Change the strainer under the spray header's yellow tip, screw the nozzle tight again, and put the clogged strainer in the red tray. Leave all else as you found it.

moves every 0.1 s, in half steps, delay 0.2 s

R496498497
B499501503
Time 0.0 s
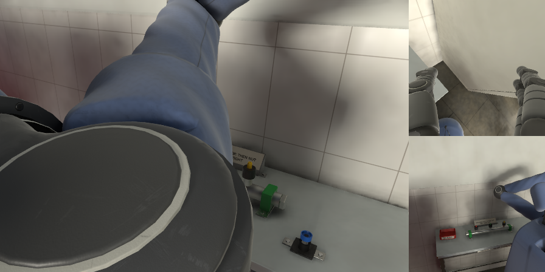C524 R604525326563577487521467408152t500408677i515590678m485590678e493501418

B496505512
B493509525
B489514538
B486518549
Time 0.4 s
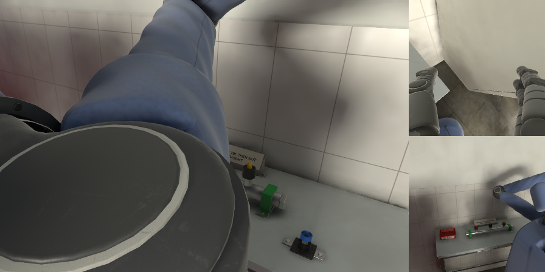C524 R602525329563577488523467408152t500408677i515590678m485590678e490501418

B483521558
R498496498 B480523566
B478525572
B476527577
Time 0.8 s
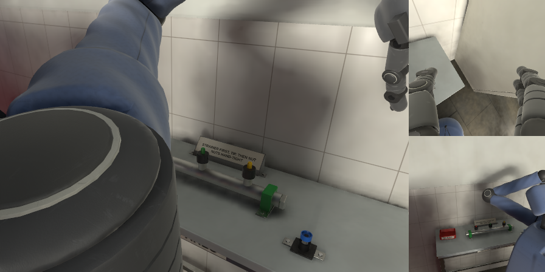C524 R583525353564577498537467413152t500408677i515590678m485590678e462500423

B476528578
B476528578
B477527575
B479525570
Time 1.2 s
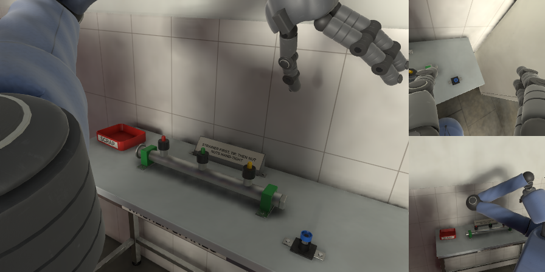C524 R550525380563577512555467424152t500408677i515590678m485590678e418500422

B481522563
B484519555
B487516545
B490512533
